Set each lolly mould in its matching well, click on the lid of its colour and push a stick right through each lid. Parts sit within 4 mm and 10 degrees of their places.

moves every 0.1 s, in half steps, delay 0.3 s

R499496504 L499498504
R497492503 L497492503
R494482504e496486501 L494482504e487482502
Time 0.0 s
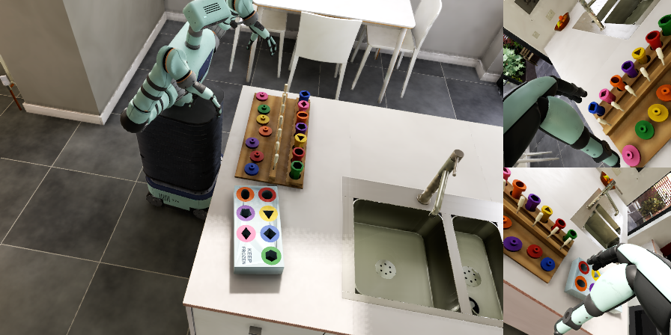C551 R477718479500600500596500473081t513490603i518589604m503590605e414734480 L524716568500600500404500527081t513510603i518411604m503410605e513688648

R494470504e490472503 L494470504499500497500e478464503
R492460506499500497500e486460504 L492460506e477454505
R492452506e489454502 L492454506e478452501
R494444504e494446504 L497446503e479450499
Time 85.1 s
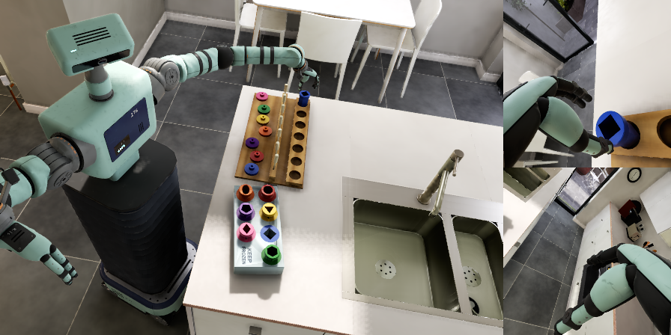C551 R421668316500600500589500455081t513490603i518589604m503590605e352678335 L581764576500600500409500459060t512497605i521425605m506424605e486721561

hold
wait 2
L495514496
L494534494
L495540496
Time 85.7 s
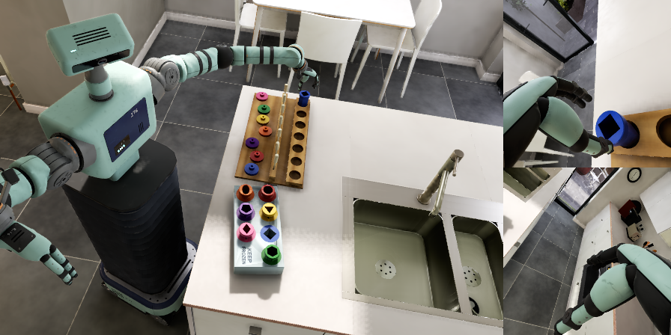C551 R421668316500600500589500455081t513490603i518589604m503590605e352678335 L581764576500600500409500459060t512497605i521425605m506424605e486721561

L498536499
L497520501
L497506501
L498498499
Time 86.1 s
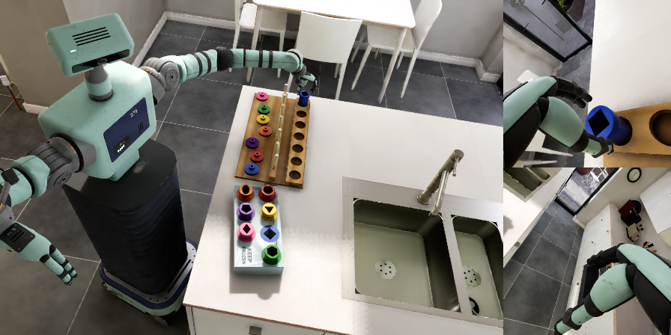C551 R421668316500600500589500455081t513490603i518589604m503590605e352678335 L580770575500600500409500459060t512497605i521425605m506424605e485724560

hold
Lt500498500i499503500m500503500
Lt500496500i499505500m500505500
hold
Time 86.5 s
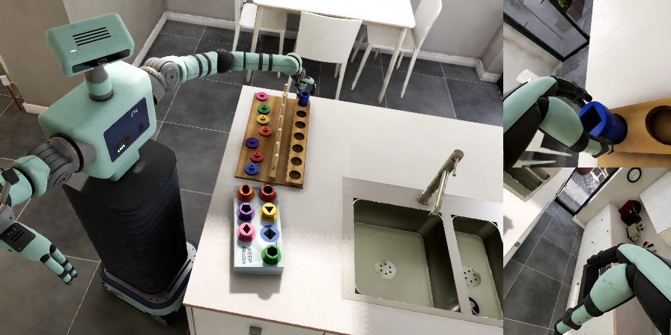C551 R421668316500600500589500455081t513490603i518589604m503590605e352678335 L581773575500600500409500459060t512497605i521425605m506424605e486725560

Lt500496500i500505500m500505500
Lt500496500i500505500m500505500
Lt500496500i500505500m500505500
Lt500496500i500505500m500505500
Lt500501500i500505500m500506500
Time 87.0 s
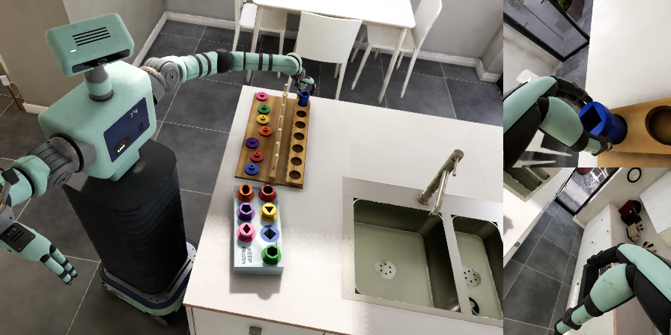C551 R421668316500600500589500455081t513490603i518589604m503590605e352678335 L581773575500600500409500459051t513493605i520430605m506429606e486725560

Lt500498500i500501500m500501500
Lt501491500i500502500m500503499
Lt501484498i500503499m500504498
Li500505499m500505498
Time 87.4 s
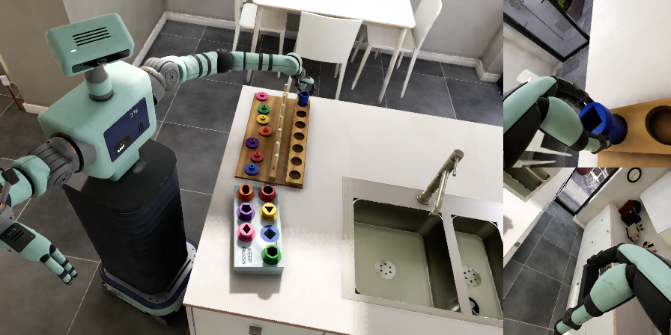C551 R421668316500600500589500455081t513490603i518589604m503590605e352678335 L581773575500600500409500459045t513492605i520435605m506434606e486725560

L498490499t500485498i499508499m499508498
L498464499
L497434497
L490420473500504500500
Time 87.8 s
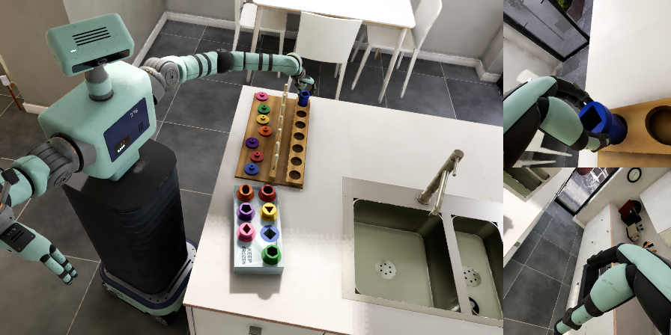C551 R421668316500600500589500455081t513490603i518589604m503590605e352678335 L581773575500600500409500459043t513489605i520434605m506434605e486725560

L483424444500510500500
L477444418500516500500
L474464402498518499500
L473476398497520501500
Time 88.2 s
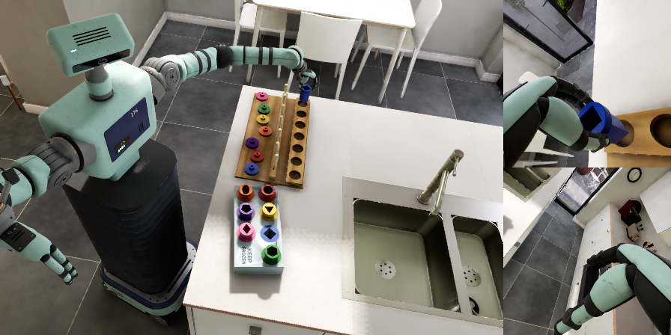C551 R421668316500600500589500455081t513490603i518589604m503590605e352678335 L580762573500600500408500460042t513489605i520435605m505434605e484720563

L472482396499520502500
L472482396500520500500
L474482396497520501500
L473480394497522501500
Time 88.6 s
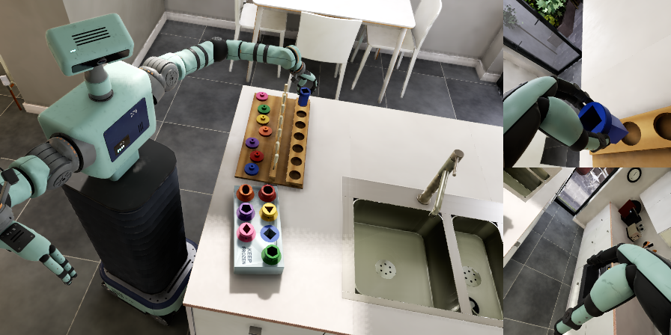C551 R421668316500600500589500455081t513490603i518589604m503590605e352678335 L575754553500600500404500473042t513489605i520435605m505434605e481716566

L473480394497522501500e518508485
L472480396498520499500e524512479
L472482396498520499500
L474482396497520501500
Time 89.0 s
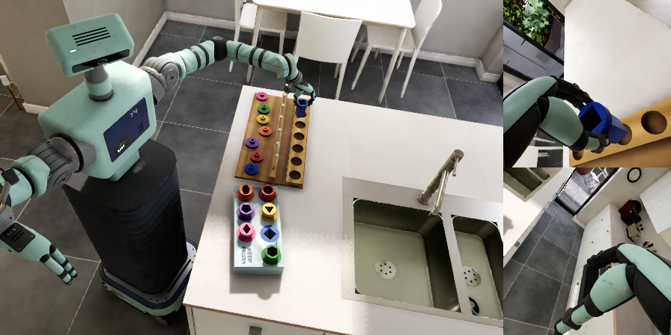C551 R421668316500600500589500455081t513490603i518589604m503590605e352678335 L569750531500600501401500487042t513489605i520435605m505434605e482715565

L474480396499520502500
L472480396500520500500
L471480397498520499500
L471480397497520501500
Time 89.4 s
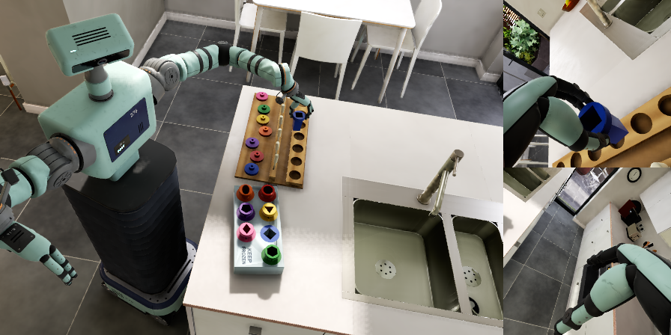C551 R421668316500600500589500455081t513490603i518589604m503590605e352678335 L564747508500600500400500502042t513489605i520435605m505434605e488717560

L473482398497520501500e541514442
L473480398498520499500e538516437
L473480398498520499500e538512433
L473480400500520500500e536506430
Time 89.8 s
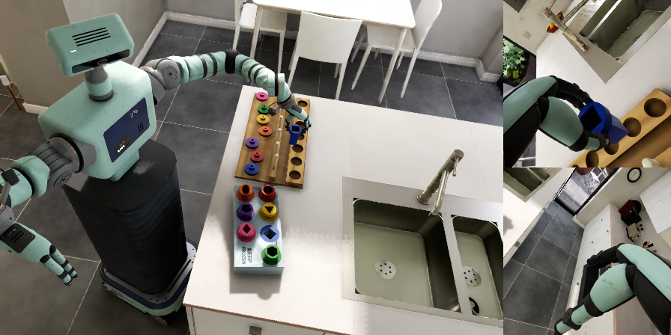C551 R421668316500600500589500455081t513490603i518589604m503590605e352678335 L558743485500600501401500517042t513489605i520435605m505434605e497719550

L471482399500520500500e534506425
L473480398498520499500
L473482398498520499500
L473482400498520499500
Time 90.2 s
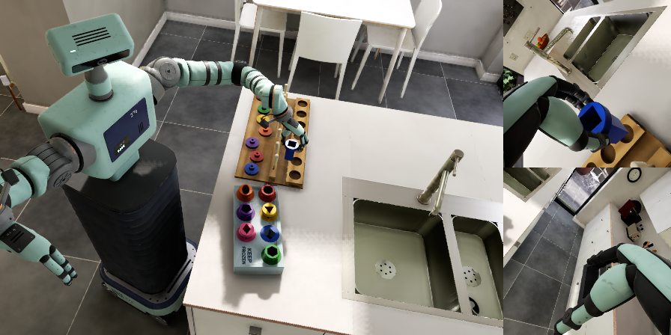C551 R421668316500600500589500455081t513490603i518589604m503590605e352678335 L552740462500600501405500532042t513489605i520435605m505434605e505721535

L473480400497520501500
L473480400499520502500
L473482400500520500500
L473482400498520499500e499496411
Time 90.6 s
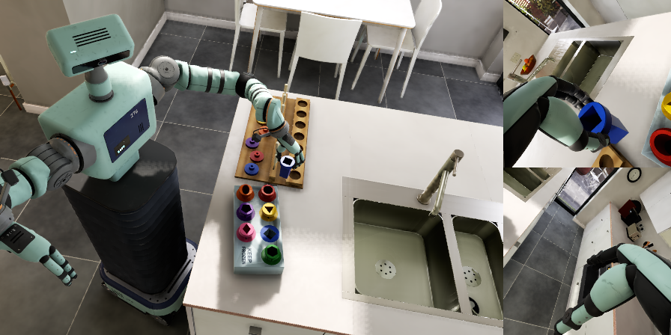C551 R421668316500600500589500455081t513490603i518589604m503590605e352678335 L546736439500600500411500546042t513489605i520435605m505434605e511721517

L473486404498518499500t499486498m501508499e492498413
L478510416498516499500
L481538432498514499500
L488560456498510499500
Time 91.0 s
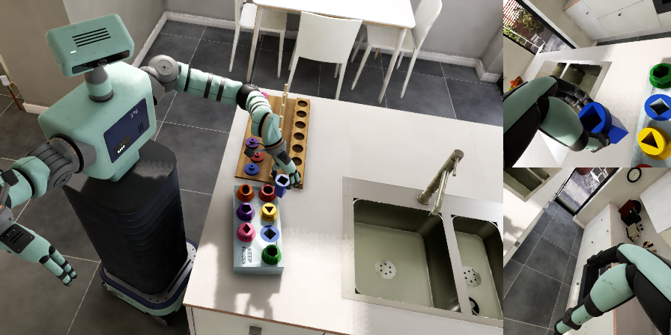C551 R421668316500600500589500455081t513490603i518589604m503590605e352678335 L540733416500600501419499559042t513489605i520435605m505434605e513718497

L495570477498506499500
L499570491
L497568497
L497562501498500499500
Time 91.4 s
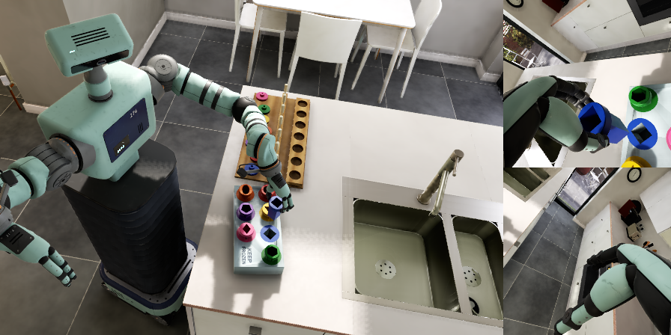C551 R421669316500600500589500455081t513490603i518589604m503590605e351678335 L536740400500600501426499567042t511490604i520435605m506434606e510722485

L497552503
L499530504t502485498m500508498
hold
hold
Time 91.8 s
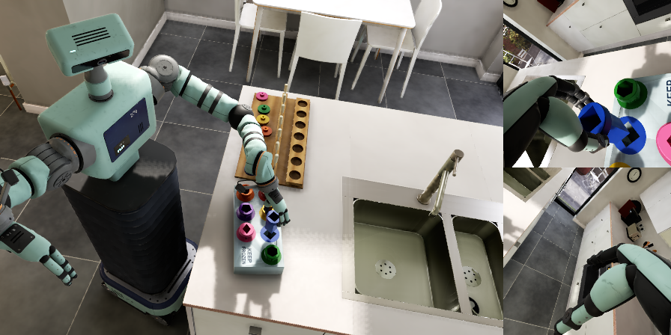C551 R421668316500600500589500455081t513490603i518589604m503590605e351678335 L536755398500600500426500568042t511490604i520435605m506434606e507730485

hold
hold
hold
L501496504
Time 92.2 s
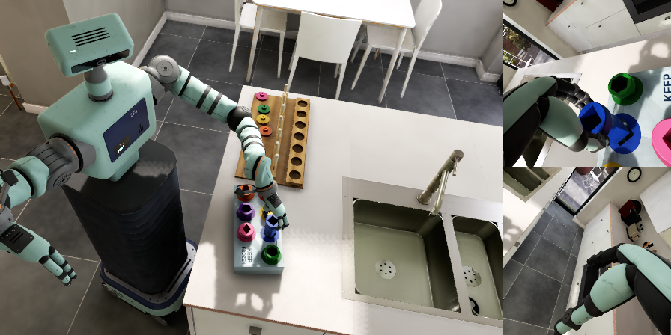C551 R421668316500600500589500455081t513490603i518589604m503590605e351678335 L536760398500600500426500568042t512490604i520435605m506435606e506732486

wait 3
L497504503500502500500
L497512501
L499516502500502500500
L499520504
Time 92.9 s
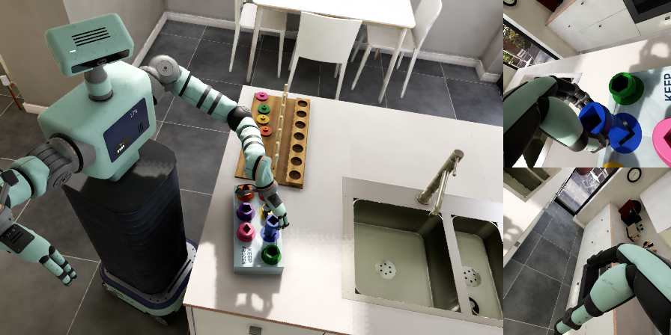C551 R421668316500600500589500455081t513490603i518589604m503590605e351678335 L536760398500600500427500568042t512490604i520435605m506435606e506732486

L499532504
L499542502
L499542504
L499534504
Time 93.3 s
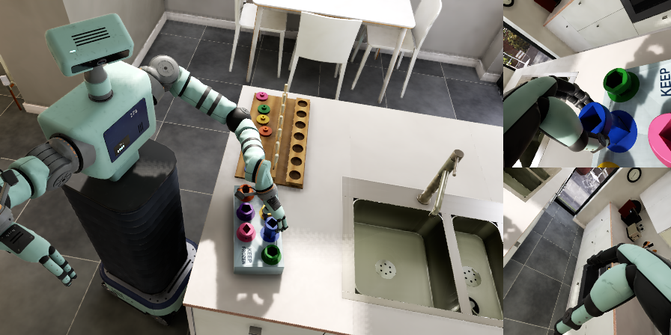C551 R421668316500600500589500455081t513490603i518589604m503590605e351678335 L536765398500600500427500569042t512490604i520435605m506435606e505734486

L499520502
hold
hold
hold
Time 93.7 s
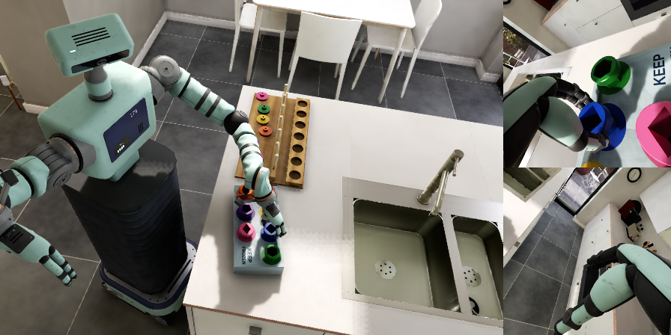C551 R421668316500600500589500455081t513490603i518589604m503590605e351678335 L536773398500600500427500569042t512490604i520435605m506435606e503738487

Lt501489499i499505499m499506499
Lt500496500i500502500m500502500
L499498504t500501500i500499500m500499500
Lt500501500i500498500
Lt500501500i500498500m500498500
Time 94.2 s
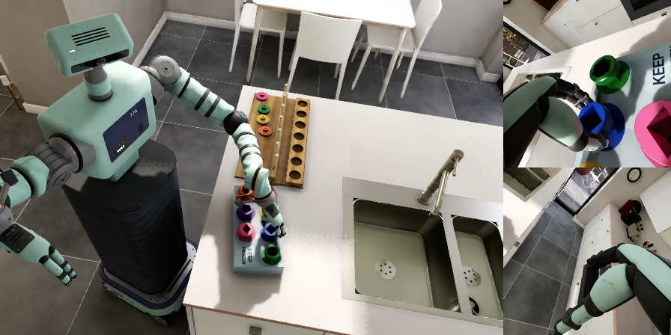C551 R421668316500600500589500455081t513490603i518589604m503590605e351678335 L536774398500600500427500569042t513490604i520435605m506435606e503738487

Lt500502500i500497500m500497500
Lt500505500i500493500m500493500
Lt500506500i500492500m500492500
Lt500503500i500494500m500494500
hold
